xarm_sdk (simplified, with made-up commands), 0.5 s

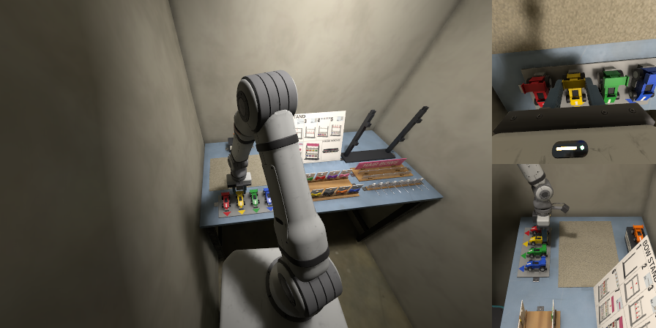R 459 155 857, -1 0 -100, 7 -100 0, 39. Base. Head -3 48. Camera 2 146 1562, 67 -3 -74, -5 -100 0
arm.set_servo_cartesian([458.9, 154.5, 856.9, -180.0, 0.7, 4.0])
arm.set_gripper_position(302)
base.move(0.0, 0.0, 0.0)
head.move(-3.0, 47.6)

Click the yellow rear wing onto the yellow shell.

arm.set_servo_cartesian([458.2, 153.7, 862.0, -180.0, 0.6, 4.0])
arm.set_gripper_position(418)
